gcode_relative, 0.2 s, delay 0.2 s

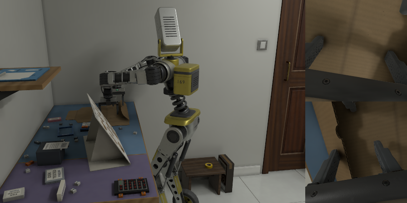R 497 -90 53, -16 22 -96, 82 58 -1, 62. L 507 16 15, 4 -5 -100, -81 -58 0, 110. Base. Camera -650 1593 685, 43 -85 -29, -89 -45 -1

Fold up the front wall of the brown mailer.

T1 G91 G1 X-13.1 Y-10.9 Z18.8 A-1.5 B-1.2 C0.0 S60.0
T2 G91 G1 X0.0 Y0.0 Z0.0 A0.0 B0.0 C0.0 S110.0
